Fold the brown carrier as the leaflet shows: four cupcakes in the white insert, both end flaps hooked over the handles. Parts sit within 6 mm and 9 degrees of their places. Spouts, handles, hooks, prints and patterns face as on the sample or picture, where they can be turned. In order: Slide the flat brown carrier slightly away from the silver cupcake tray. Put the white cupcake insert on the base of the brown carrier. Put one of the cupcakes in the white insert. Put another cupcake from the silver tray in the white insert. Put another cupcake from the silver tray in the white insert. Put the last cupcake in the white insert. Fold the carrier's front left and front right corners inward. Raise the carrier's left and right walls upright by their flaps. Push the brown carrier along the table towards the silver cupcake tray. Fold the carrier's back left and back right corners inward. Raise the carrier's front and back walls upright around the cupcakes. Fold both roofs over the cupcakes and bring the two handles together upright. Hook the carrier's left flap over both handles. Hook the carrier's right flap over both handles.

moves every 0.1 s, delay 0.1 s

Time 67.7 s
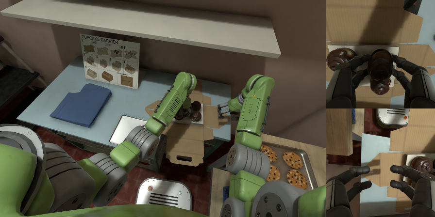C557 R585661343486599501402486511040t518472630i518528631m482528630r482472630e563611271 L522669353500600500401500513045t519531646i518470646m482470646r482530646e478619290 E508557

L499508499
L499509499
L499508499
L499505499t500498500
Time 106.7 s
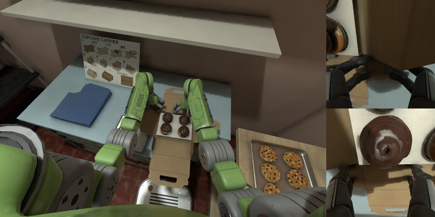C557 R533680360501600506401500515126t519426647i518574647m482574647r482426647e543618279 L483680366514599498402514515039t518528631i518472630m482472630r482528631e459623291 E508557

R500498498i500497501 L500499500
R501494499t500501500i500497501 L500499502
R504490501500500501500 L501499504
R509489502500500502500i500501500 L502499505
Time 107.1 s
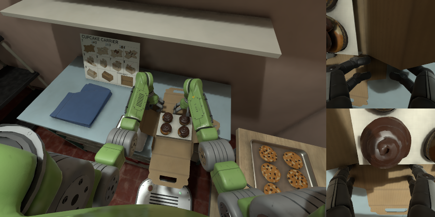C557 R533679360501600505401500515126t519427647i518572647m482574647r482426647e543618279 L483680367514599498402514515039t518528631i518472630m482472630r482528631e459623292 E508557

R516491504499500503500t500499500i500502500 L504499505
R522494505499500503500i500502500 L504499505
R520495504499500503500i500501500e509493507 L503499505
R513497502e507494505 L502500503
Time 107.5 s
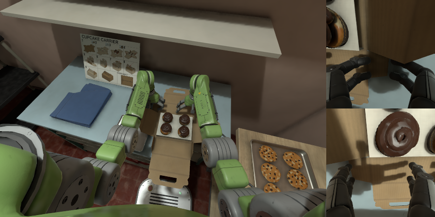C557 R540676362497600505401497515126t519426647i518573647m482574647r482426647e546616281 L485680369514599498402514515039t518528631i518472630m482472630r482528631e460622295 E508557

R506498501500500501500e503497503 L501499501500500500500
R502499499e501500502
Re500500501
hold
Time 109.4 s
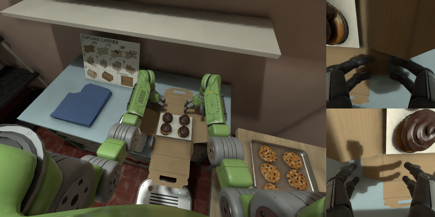C557 R548676361491600503402490515106t519438647i518561647m482561647r482439647e550615282 L485681370514599498402514515039t518528631i518472630m482472630r482528631e461621296 E508557

R513500496500500503500t500505500i500488500m500488500r500512500
R509500496500500502500t500506500i500488500m500487500r500513500 L500499499
Rt500507500i500488496m500488496r500512496
Rt500508500i500488490m500488490r500512490
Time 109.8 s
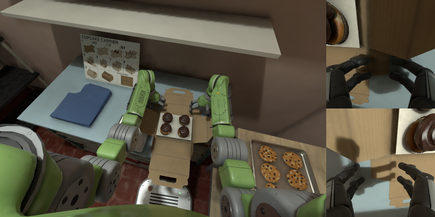C557 R554676360486599503402486515085t519446647i518547646m482547646r482453646e553616281 L485681370514599498402514515039t518528631i518472630m482472630r482528631e460621296 E508557

R500499499t500509500i500487485m500487485r500513485
Rt500509497i500489488m500489488r500511488
Rt500509492i500496493m500496493r500503493
Rt500509489i500497498m500497498r500503498
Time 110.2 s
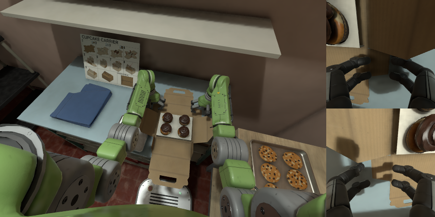C557 R554676360486599502402486515058t519457645i518531632m482531632r482469632e554615281 L485681370514599498402514515039t518528631i518472630m482472630r482528631e461621296 E508557

Rt500512487i500497499m500498499r500503499
Rt500510493i500498499m500498499r500502499
Rt500507501i500489496m500489496r500511496
Rt500495504i500499500m500499500r500501500
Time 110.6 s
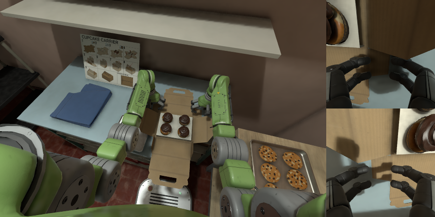C557 R554676360486599502402486515042t519470632i518528630m482529630r482472630e554615281 L485681370514599498402514515039t518528631i518472630m482472630r482528631e461621296 E508557

Rt500499497
R500497499t500501495 L500497499
R500493499e500490502 L500492499e500492502
R500489499t500503498i500493497m500492497r500507497e500486502 L500489499e500488502
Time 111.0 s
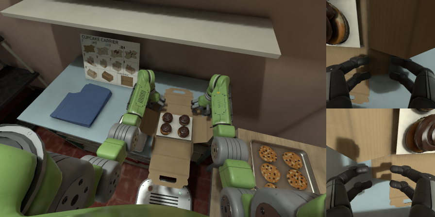C557 R554675360486599502402486515041t519470631i518527630m482528630r482473630e554616281 L485680370514599498402514515039t518528631i518472630m482472630r482528631e461622296 E508557

R500490499i500501500m500501500r500499500e500489502 L500490499e500490502
Rt500501500m500501501
hold
hold
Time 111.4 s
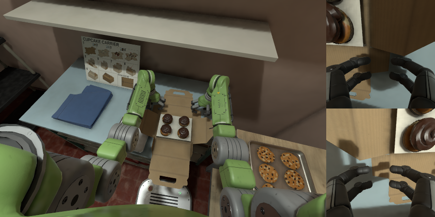C557 R554676360486599502402486515039t519472630i518527630m482527630r482473630e554615281 L485681370514599498402514515039t518528631i518472630m482472630r482528631e461622296 E508557

Rm500501500
hold
R499501498 L499500499
R499506498 L499502499
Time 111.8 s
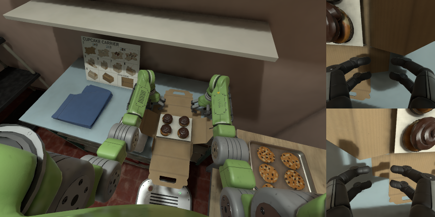C557 R554676360486599502402486515040t519472631i518528630m482528631r482472630e554615281 L485681370514599498402514515039t518528631i518472630m482472630r482528631e461622296 E508557

R500511499 L499504499
R500513499 L500505499
R500514499 L500506500
R500512499 L499505499
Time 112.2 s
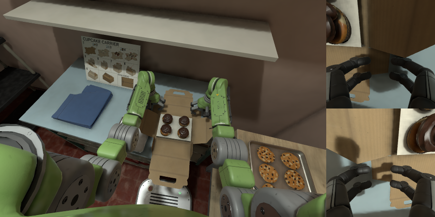C557 R554681360486599502402486515040t519472631i518528630m482528631r482472630e554616281 L485683370514599498402514515039t518528631i518472630m482472630r482528631e461622296 E508557

R500508499 L499503499
hold
R500500499
hold
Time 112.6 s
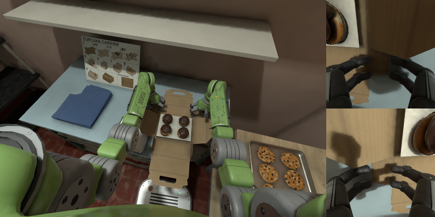C557 R554684360486599502402486515040t519472631i518528630m482528631r482472630e554618281 L485684371514599498402514515039t518528631i518472630m482472630r482528631e460622296 E508557

hold
R500503499 L500503499
R499507499 L501507499
R499509498 L501509498500501500500
R499509498 L501509498
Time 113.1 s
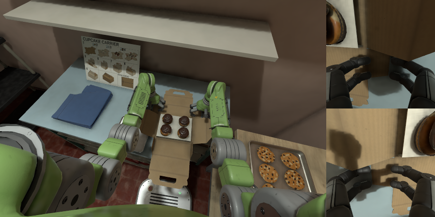C557 R554686360487599502402486515040t519472631i518528630m482528631r482472630e554618281 L485686371514599498402514515039t518528631i518472630m482472630r482528631e461623296 E508557

hold
hold
R497502499 L502502498t500501500
R495501499t500499501r500500501 L504501498
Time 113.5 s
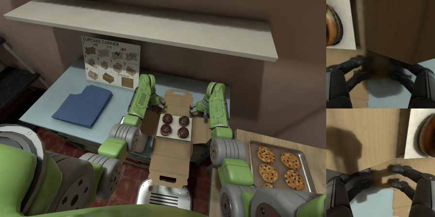C557 R554688360487599503402487515039t519472630i518528630m482528631r482472630e554619282 L486688371514599498402514516039t518528630i518472630m482472630r482527630e461623297 E508557

R496501499r500500501 L504501498
Lr500501501
R498499499 L501499499t500499501
R498497499 L501496499
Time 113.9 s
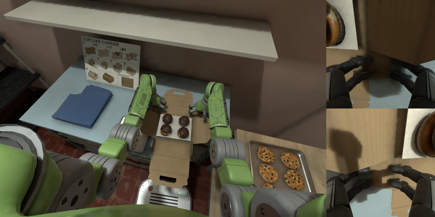C557 R553687360487599503402487515041t519471631i518528630m482528631r482471631e553619282 L486688371513599498402513516041t518529630i518472630m482472630r482529631e461623297 E508557

R497493499500501501500t500502500 L502492498t500498500r500499500
R497489499 L503488498
R494485499t500503499r500502499 L505485497t500497499
R491483499i500494498m500493498r500508497 L508483497i500506498m500506498r500492497
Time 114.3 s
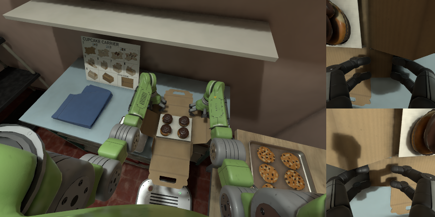C557 R552684360487599503402486516042t519469632i518528630m482528631r482470632e553618281 L487684370513599498402514516042t518530632i518472630m482472630r482530631e461623296 E508557

R490485500t500508497i500486495m500486494r500516493 L510486497t500492497i500514495m500514495r500484494
R490490500m500486494 L509490497t500493497i500512495m500512495r500486494
R497497499t500503500i500496499m500496499r500509498 L502497498t500498500i500503499m500503499r500492498
R505505497t500496503i500505503m500505503r500500502 L494505500t500504502i500495502m500495502r500500501
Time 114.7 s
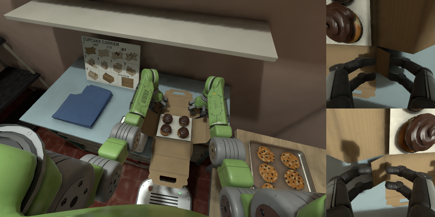C557 R550678361487599503402487516024t519476628i518516626m482516626r482479627e552616282 L490678371513599499402513516025t518524629i518484626m482484626r482521626e462621297 E508557

R510514497t500496502i500511504m500512505r500492505 L489514501t500504502i500488505m500488505r500509506
R510520497i500510503m500511503r500490504 L489519501r500510505
R507519497 L493518500i500494502r500506502
R503513497r500498501 L496513499r500501500
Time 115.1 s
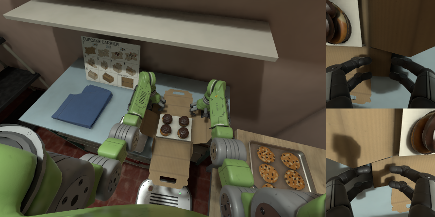C557 R553684360486599502402486516038t519472631i518526630m482526630r482472631e553618281 L486684370514599497402514516039t518528631i518473631m482473631r482529631e461622296 E508557

R501507498r500501500 L498507498
hold
hold
L500500499
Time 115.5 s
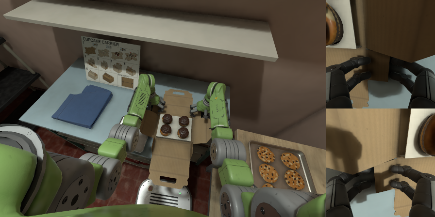C557 R554687360486599503402486516039t519472631i518528630m482528630r482472631e554619281 L485687371514599498402514516040t518528631i518472631m482472631r482529631e461623296 E508557

hold
hold
R496500500500499500500 L502499498
R491499500 L505498497500499500500
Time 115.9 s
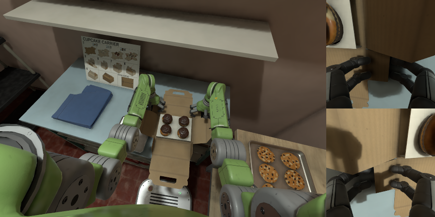C557 R554687360486599503402486516039t519472631i518528630m482528630r482472631e554619281 L485687371514599498402514516040t518528631i518472631m482472631r482528631e461623296 E508557

R489494501 L508495497
R488489501 L511490497
R485484502 L514484496
R482482501 L518481496
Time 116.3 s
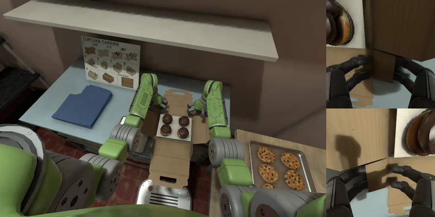C557 R549685360486599502402486515040t519472631i518528630m482528630r482472631e552618281 L489685369514599498402514515040t518529631i518472631m482472631r482528631e462623295 E508557

R479482502 L521482496
R476485503 L524485496
R478491503 L522491495
R482498502 L518498496
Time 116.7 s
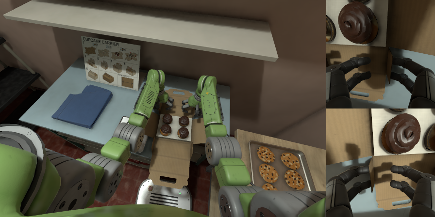C557 R540678362486599503402486515040t519472631i518528630m482528630r482472631e549617282 L499678368514599498402514515040t518529631i518472631m482472631r482529631e465621296 E508557

R488508501 L511508497
R494514500 L505515498
R498517499 L502517498
R499515499 L501515499t500499500
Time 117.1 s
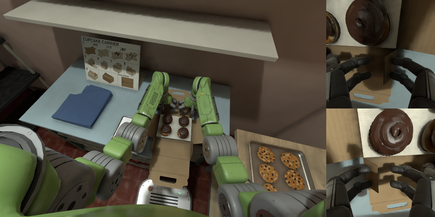C557 R535682362486599502402486515040t519472631i518528630m482528630r482472631e547617283 L503682367514599498402514515040t518529631i518472631m482472631r482528631e468621296 E508557

R499513499 L501512499
R499510499 L501510499
R499505499 L500506498
hold
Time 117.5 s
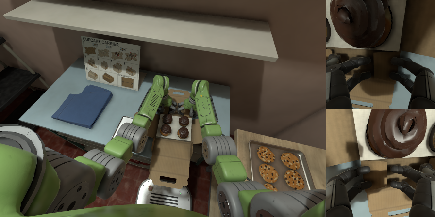C557 R535687363486599502402486515039t519472630i518528630m482528630r482473630e547619284 L503687368514599498402514515039t518528630i518472631m482472631r482527630e468623296 E508557

hold
R503499498 L497498499t500501500
R505495498r500499501 L494494500
R508490498 L492490501
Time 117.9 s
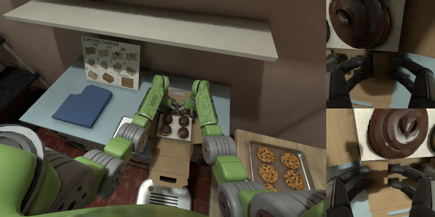C557 R536686362486599502402486515039t519472630i518528630m482528630r482473630e547619284 L502686368514599498402514515040t518528631i518472631m482472631r482528630e468623296 E508557

R509487497r500498500 L491487500
R508486497r500499500 L491486499
R507488497e503492501 L492488500e498499502
R504493498r500501500 L495492500
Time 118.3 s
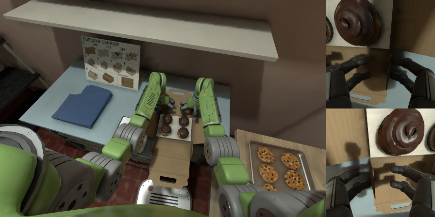C557 R539681362486599503402486515039t519472631i518528630m482528630r482471631e548618282 L499681368514599498402514515040t518528630i518472631m482472631r482528631e466622295 E508557

hold
L500500499
hold
R500498499
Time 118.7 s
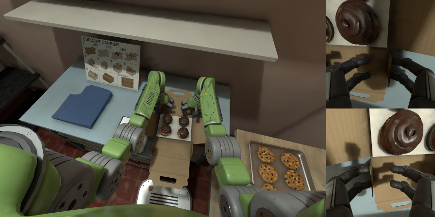C557 R540681362486599502402486515039t519472631i518528630m482528630r482472631e549617282 L498681368514599498402514515040t518528630i518472631m482472631r482528631e466623296 E508557

hold
R501498499t500497500i500503500m500503500r500497500 Lt500495500i500505500m500505500r500495500e501494503
R501497498 L499499499499500501500
R502493497 L499499500t500495500i500505500m500505500r500495500
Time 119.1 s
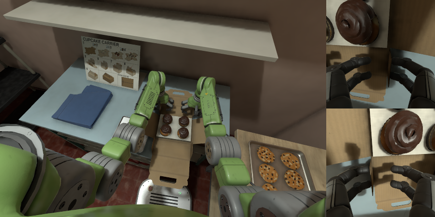C557 R540680362486599502402486515042t519471631i518529630m482529630r482471631e549617282 L498681368514599497402514515036t518526630i518474631m482474631r482526631e466622296 E508557

R504489496 L499499501498500502500i500505500m500505500r500495500
R505485495 L498500501497500502500t500498500i500505500m500505500r500495500
R506482494500499500500 L497499501496501503500t500498500i500505500m500505500r500495500
R506483492500498500500 L497499501495501504500t500497500i500505500m500505500r500495500
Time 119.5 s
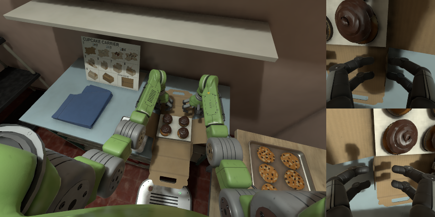C557 R542675360486599503402486515045t519469631i518531630m482531630r482469631e549616281 L497681369511599494402512515026t518522631i518480631m482480631r482520631e467620298 E508557

R506484490500496499500 L497499502495500504500t500496500i500505500m500505500r500495500
R505485486501494498500 L497499502495500503500t500496500i500505500m500505500r500495500
R505486483502492497500 L497499502495500503500t500496500i500505500m500505500r500495500
R505488482502491497500 L497499501495500504500t500496500i500505500m500505500r500495500
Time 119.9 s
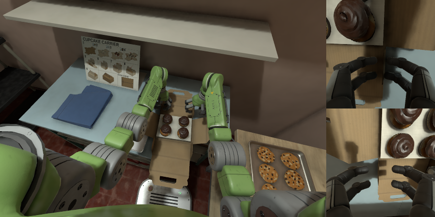C557 R545668355488599503401488508045t519469631i518531630m482531630r482469631e550615277 L496681370506599486401508515016t518518631i518486631m482485631r482515631e468615304 E508557

R505489481501491497500 L497499501495501504500t500496500i500505500m500505500r500495500
R505490481501491497500 L497499501495501504500t500496500i500505500m500505500r500495500
R505491483502491497500 L497499502496500504500t500496500i500505500m500506500r500495500
R504493485501492497500 L497499501496500503500t500496500i500505500m500506500r500494500
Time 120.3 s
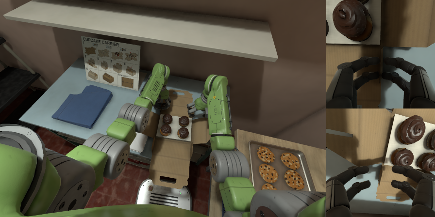C557 R547664348492600505401492494045t519469631i518531630m482531630r482469631e550614269 L495681371500598478401503515006t518513631i518491631m482491631r482509631e471610311 E508557

R503494488501493498500 L497499500497500502500t500495500r500499500
R502495491501495499500 L498499500498500502500t500495500i500500499m500500499r500500499
R501497494500497499500 L499499500498501502500t500495500m500500499
R500498496 Lt500499499i500504498m500505498r500495498
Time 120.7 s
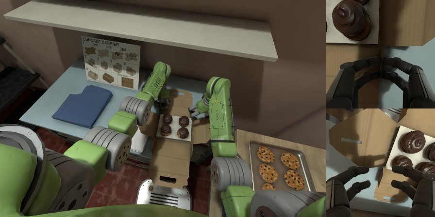C557 R549662344494600506401495485045t519469631i518531630m482531630r482469631e550614264 L494681371496596474401500515000t518508631i518493631m482493631r482509631e472605315 E508557

L499499499500500500500t500498497i500509496m500509496r500492496
Lt500497496i500512494m500512494r500490495
Li500509495m500510494
hold
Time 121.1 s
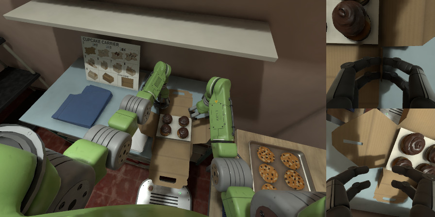C557 R548662343494600506401495484045t519469631i518531630m482531630r482469631e549614263 L494681371496596473401500515000t518509630i518495631m482495631r482508631e472604316 E508557

hold
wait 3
R499499494501498499500 L498498498502500500500
R498500488501495498500 L498497497505500499500
R495500477502491497500 L499495495509500498500
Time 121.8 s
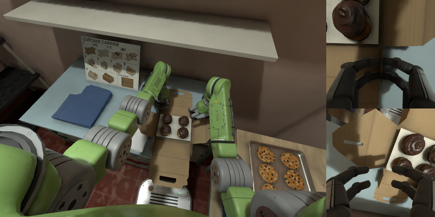C557 R548661342495600506402496483045t519469631i518531630m482531630r482469631e549614262 L493681371496596474401500515000t518508630i518495631m482495631r482508631e472605315 E508557

R493500468503487496500 L498494493513501498500
R492500462504484495500 L498493491515501496500
R491501459504483495500 L497493490516501494500
R490502459503483495500 L496494491517501494500r500489494
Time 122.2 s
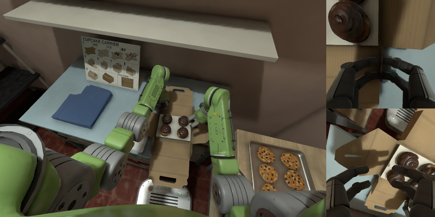C557 R546662330499599510406502466045t519469631i518531630m482531630r482469631e548616248 L493679369500600491401501516000t518508630i518495630m482495631r482508631e468616301 E508557

R490503459503483495500e503507457 L496495492517501494500e492516478
R489504459503483495500e506512457 L497496492516502493500e486517462
R488505459503483494500 L497496491517503493500
R487506459503483494500e514512459 L496497490517503493500e492511476
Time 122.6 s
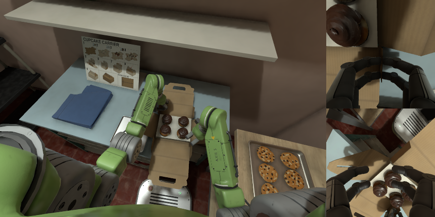C557 R542663313503599516419512443045t519469631i518531630m482531630r482469631e550619229 L492676367509598515402506518000t518508630i518495630m482495631r482508631e462625285 E508557

R485507458503482495500 L497497490517502493500
R483509458503482495500 L497498489517502495500i500507497r500489493
R481510458503483495500 L498498491515501497500
R480512458504483495500 L499499494511501498500
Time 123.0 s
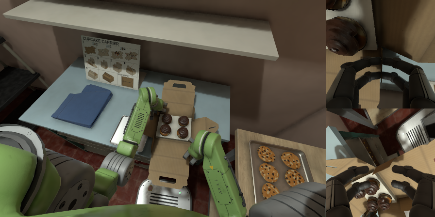C557 R536665296506597523438522425045t519469631i518531630m482531630r482469631e559620211 L491674364519591538403510523000t518508630i518495630m482495631r482508631e457631268 E508557

R480512458504483495500 L499500496507501498500
R480512459503482495500e532499504 L500500498e498508492
R480512460503482495500 L500500499501500500500
R479513460504483495500 L500500501499500501500
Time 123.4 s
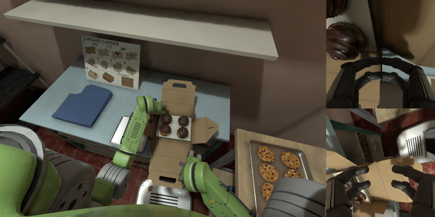C557 R528670279507595530461530413045t519469631i518531630m482531630r482469631e581618210 L491673363521585548404510525000t518508630i518495631m482495631r482508631e454634261 E508557

R481513463503485496500 L500501502496499502500
R485516471501489497500 L501501504492499503500
R490520481501493498500 L501500505490499504500
R494519490500496499500 L502501506488497505500
